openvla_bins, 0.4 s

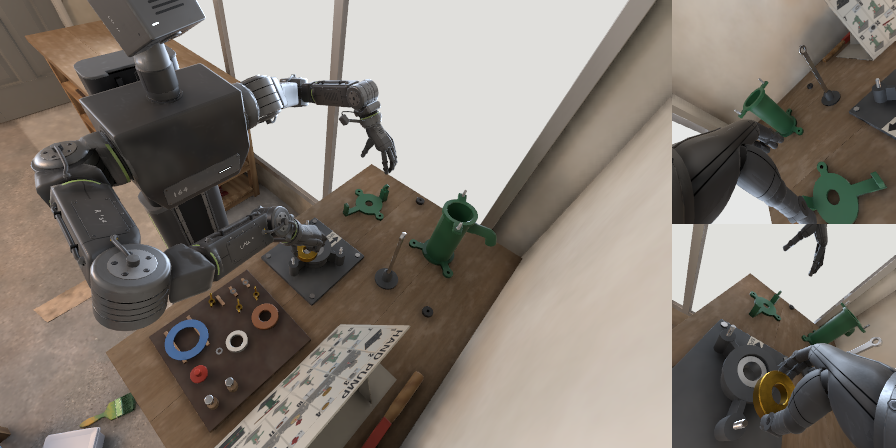R -79 67 869, -8 64 77, 86 -34 38, 52, tips 12 7 105, 21 71 105, 5 72 105, -8 35 48, -18 35 43. L 121 -189 992, -8 63 77, -71 -58 40, 81, tips 13 10 103, 18 -89 104, 3 -89 105, -11 -90 102, -24 -88 86. Base. Camera 839, 7 -63 -77

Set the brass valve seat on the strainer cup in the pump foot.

135 126 165 130 114 112 116 128 128 128 128 128 128 128 128 128 128 128 128 128 128 128 128 128 128 128 128 128 255 128 128 128 128 128 128 128 128 128 128 128 128 128 128 128 128 128 128
